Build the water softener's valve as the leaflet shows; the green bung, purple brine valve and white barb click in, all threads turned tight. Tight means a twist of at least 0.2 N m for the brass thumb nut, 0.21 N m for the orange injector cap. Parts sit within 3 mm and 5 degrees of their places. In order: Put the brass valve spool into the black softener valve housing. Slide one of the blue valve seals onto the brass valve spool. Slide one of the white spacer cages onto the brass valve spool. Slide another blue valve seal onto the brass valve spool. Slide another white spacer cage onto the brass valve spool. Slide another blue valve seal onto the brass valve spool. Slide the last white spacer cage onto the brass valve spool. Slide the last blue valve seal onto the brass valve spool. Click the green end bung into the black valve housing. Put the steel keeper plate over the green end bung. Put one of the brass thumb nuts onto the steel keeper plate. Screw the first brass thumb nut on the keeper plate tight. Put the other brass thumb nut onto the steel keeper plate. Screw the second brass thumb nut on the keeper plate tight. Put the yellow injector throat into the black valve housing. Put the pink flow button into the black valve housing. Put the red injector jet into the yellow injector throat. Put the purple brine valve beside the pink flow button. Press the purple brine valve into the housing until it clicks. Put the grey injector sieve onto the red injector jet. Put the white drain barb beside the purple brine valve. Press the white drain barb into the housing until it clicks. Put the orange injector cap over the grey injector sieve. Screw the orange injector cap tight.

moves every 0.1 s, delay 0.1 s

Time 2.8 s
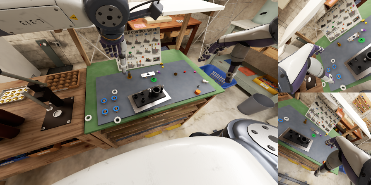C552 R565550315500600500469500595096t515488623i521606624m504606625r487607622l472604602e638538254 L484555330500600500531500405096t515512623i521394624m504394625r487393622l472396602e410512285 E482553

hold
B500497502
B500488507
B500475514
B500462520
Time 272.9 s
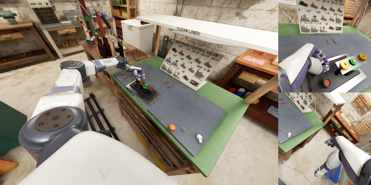C546 R607552226500600500560500580096t515488623i521606624m504606625r487607622l472604602e599540132 L507620397544571445421501438006t516468624i516439625m506455563r489457556l478458551e424567344 E537547

L500510500
hold
hold
L500499499
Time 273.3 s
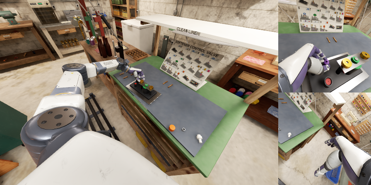C546 R607552226500600500560500580096t515488623i521606624m504606625r487607622l472604602e598540132 L507623397544571445421501438006t517468624i516439625m506455563r489457556l478458551e424569344 E537547

hold
Lt500492498i501508498
Lt501500500i500501500e500503500
Lt500502500i500498500
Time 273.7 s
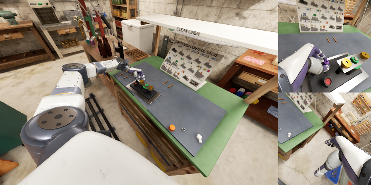C546 R607552226500600500560500580096t515488623i521606624m504606625r487607622l472604602e598540132 L507623397544571445421501438006t517468624i516439625m506455563r489457556l478458551e424569344 E537547

Lt500504500i500496500
hold
Lt500503500
Lt499501500i499498500m500502503r500502504l501502503
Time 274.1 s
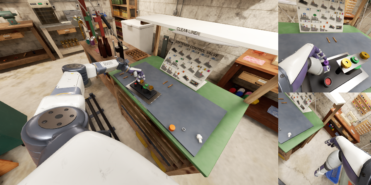C546 R607552226500600500560500580096t515488623i521606624m504606625r487607622l472604602e599540132 L507623397544571445421501438012t517472624i516435626m506455563r489457556l478458551e424569344 E537547

Lm500501506r500501503l500501503
Lr500502507l501502505
Lt499500500m500500503r500500504l500501503
L500499500502500501500m500500502r500500504
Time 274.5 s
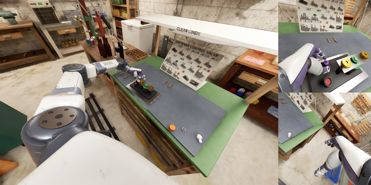C546 R607552226500600500560500580096t515488623i521606624m504606625r487607622l472604602e599540132 L507623397544571445421501438014t516473624i515433626m506456568r490458560l478460554e424569344 E537547

L500497499505500504500m500500502r500500502l500500502e494497498
L501494498511500509500m500500502r500500502
L502493498517500514500m500500502r500500502
L503492497522500518500m500500502l501500502
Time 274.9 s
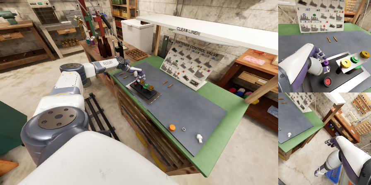C546 R607552226500600500560500580096t515488623i521606624m504606625r487607622l472604602e599540132 L507622397540577450421500438014t515473624i515433626m506457570r490459564l478461558e422568343 E537547

L503493496525500520500m500500502r500501501
L503494495525500520500m500500502
L503496495524500519500m500500502r500501501
L503497497520500515500m500500502
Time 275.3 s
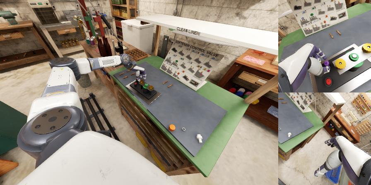C546 R607552226500600500560500580096t515488623i521606624m504606625r487607622l472604602e599540132 L508620396517596477421500438014t515473624i515433626m506457572r490459566l479461559e417560342 E537547

L503498499515500512500
L501499500510500508500
hold
hold
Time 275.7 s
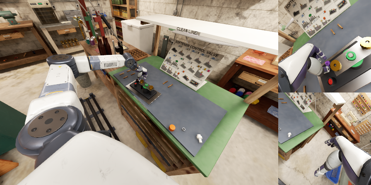C546 R607552226500600500560500580096t515488623i521606624m504606625r487607622l472604602e599540132 L508619396501600499421500438014t515473624i515433626m506457574r490460566l479461559e417557342 E537547

hold
L500500500
hold
Lt500495500i500507500
hold
Lt500495500i501507500
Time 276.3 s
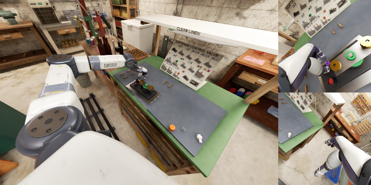C546 R607552226500600500560500580096t515488623i521606624m504606625r487607622l472604602e599540132 L508619396500600500421500438013t515473624i515433626m506457574r490460566l479461559e417557342 E537547

Lt500495500i501507500
Lt500496500i501507500
Lt500495500i501507500
Lt500495500i501506499
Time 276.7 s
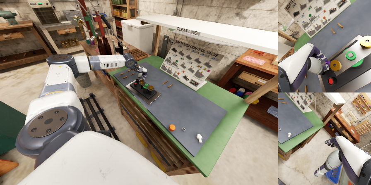C546 R607552226500600500560500580096t515488623i521606624m504606625r487607622l472604602e599540132 L508619396500600500421500438002t515467625i516442626m506457574r490460566l479461559e417557342 E537547

Lt500495500
Lt500496498i500506498r500500499
Lt501491497i501509497m500500498r500500498l500500498
Lt501487495i502512496m500500497r500500497
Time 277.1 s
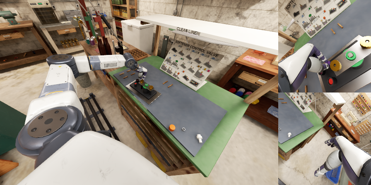C546 R607552226500600500560500580096t515488623i521606624m504606625r487607622l472604602e599540132 L508619396500600500421500438000t515465625i517448626m506457574r490460566l479461559e417557342 E537547

Lt502486495m500500497r500500497l501500497
L500503500i502510496m500500497r500500497
L499508500t502491497i501506498m500500497r500500497l501499498
L499511499t501494499i500504499m500500497r500500497l500500498
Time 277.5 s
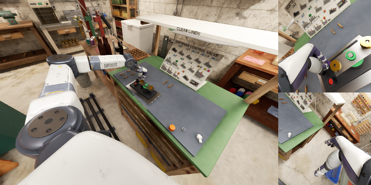C546 R607552226500600500560500580096t515488623i521606624m504606625r487607622l472604602e599540132 L508619396500600500421500438000t515464624i517449625m506457571r490460563l479461556e417557342 E537547

L499514499t501493498m500500497l500500498
L498516500t502490497i501506498m500500497r500499498l500500498
L497518501i501507497m500500497r500499498l500499498
L497519501t501490497i502510496r500499498l500499498
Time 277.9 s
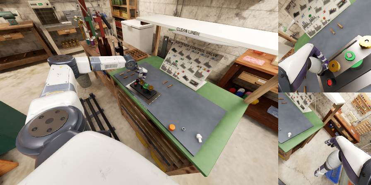C546 R607552226500600500560500580096t515488623i521606624m504606625r487607622l472604602e599540133 L509621397501600501421501438000t515464624i517449626m506457567r490460560l479460554e418558343 E537547

Lt501489497i502512496m500499498r500499498
L497515500i502513495r500499498l500499498
L497510500m500499498
L497504500m500499499r500499499
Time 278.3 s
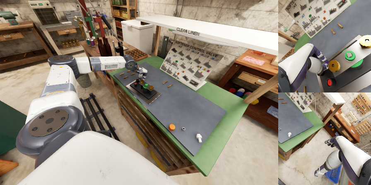C546 R607552227500600500560500580096t515488623i521606624m504606625r487607622l472604602e599540133 L509621397501600501421502438000t515464624i517449626m506456564r490459557l478459552e418558343 E537547

L497499500
L498496501
L498494501
L499493501r499499499
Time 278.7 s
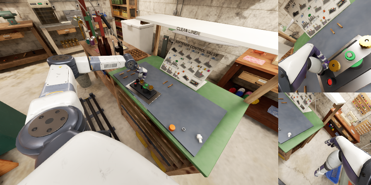C546 R607552226500600500560500580096t515488623i521606624m504606625r487607622l472604602e599540132 L508620396500600500421500438000t515463624i516447626m506455563r490458556l478458551e417558342 E537547

hold
hold
Lt501492498i502510497
Lt500497499i500503499
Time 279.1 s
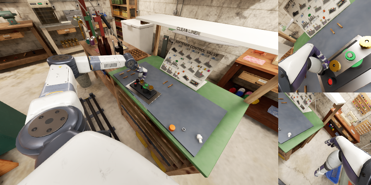C546 R607552226500600500560500580096t515488623i521606624m504606625r487607622l472604602e599540132 L508620396500600499421499438000t515463624i516447626m506455563r489457556l478458551e417558342 E537547

Lt500501500i500499500
Lt500503500i500497500
Lt500505500i499495500
Lt500513500i498479500m500501505r500502504l501501504
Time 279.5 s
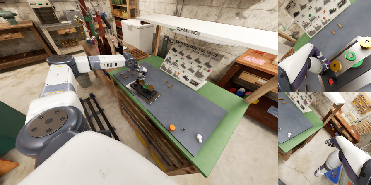C546 R607552226500600500560500580096t515488623i521606624m504606625r487607622l472604602e599540132 L508619396500600500421500438000t515466625i517446626m506455563r489457556l478458551e417558342 E537547

Lt500509500i497477498m500500506r500501504l500501503
Lt500504500i499484498m500501504r501502507l501502506
Li500500499m500502504l500501503
Li501506500m500501505r500500504l500500503
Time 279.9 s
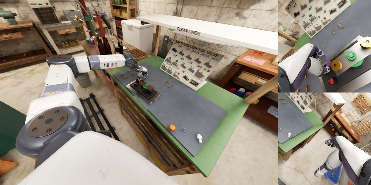C546 R607552226500600500560500580096t515488623i521606624m504606625r487607622l472604602e599540132 L508618396500600500421500438019t515475625i514426625m507456568r490459560l478460554e417558342 E537547

Lm500500505r500500502l500500502
Lm500500502r500500502
L500499500m500499502
L500491500i500501500r500500502l501500501
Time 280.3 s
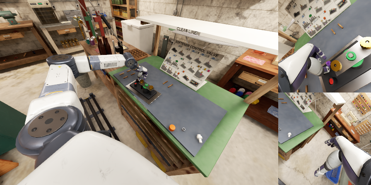C546 R607552226500600500560500580096t515488623i521606624m504606625r487607622l472604602e599540132 L508618396500600500421500438014t515474625i515432625m507457573r490459565l478460558e417558342 E537547

L500480499e497491499
L501471498
L503467494
L509469485500501501500
